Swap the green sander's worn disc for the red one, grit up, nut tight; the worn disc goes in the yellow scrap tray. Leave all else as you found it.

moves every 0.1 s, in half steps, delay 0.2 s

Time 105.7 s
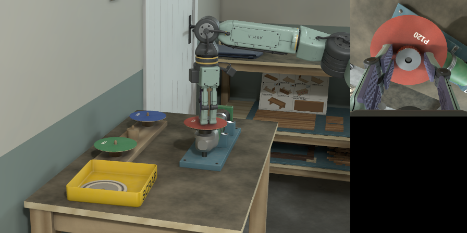C517 R523615633500600500466500594048e610567614

R500502500500390500500
R500500500500392500500
R500500500500390500500
R500500500500390500500
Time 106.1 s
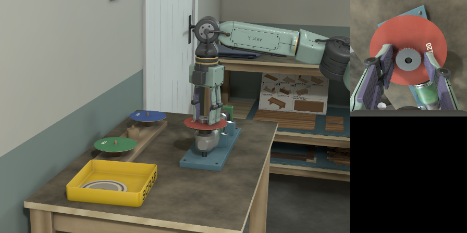C517 R523615633500600500414500551048e610569615

R500500500500392500500
R500500500500392500500
R500500500500392500500
R500500500500392500500
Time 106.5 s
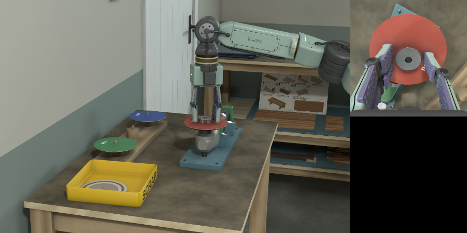C517 R523615633500600500407500463048e610573616

R500500500500390500500
R500500500500390500500
R500500500500390500500
R500500500500390500500
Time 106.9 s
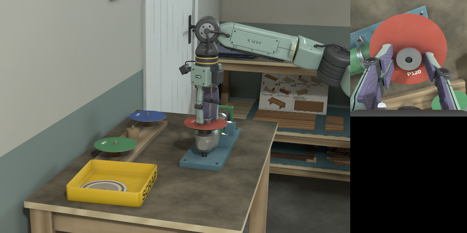C517 R523615633500600500461500408048e609575617

R500500500500390500500
R500500500500388500500
R500502500500390500500
R500500498500392500500
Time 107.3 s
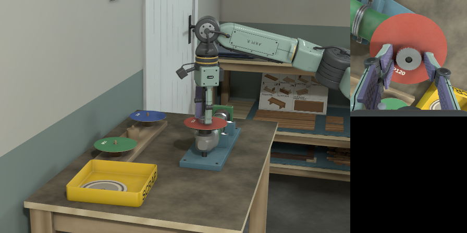C517 R523615633500600500541500409048e609577618

R500500500500392500500
R500500500500390500500
R500500500500392500500
R500500500500392500500
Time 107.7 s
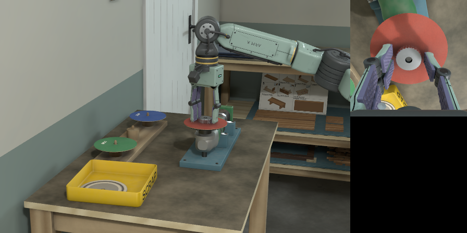C517 R523615633500600500594500466048e609579618

R500500500500390500500
R500500500500392500500
R500500500500390500500
R500500500502390500500
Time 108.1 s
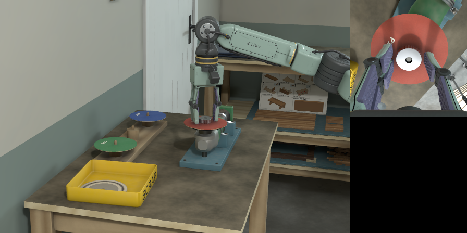C517 R523615633500600500590500543048e608580618

R500500500502398500500
R500500500500434500500
hold
hold
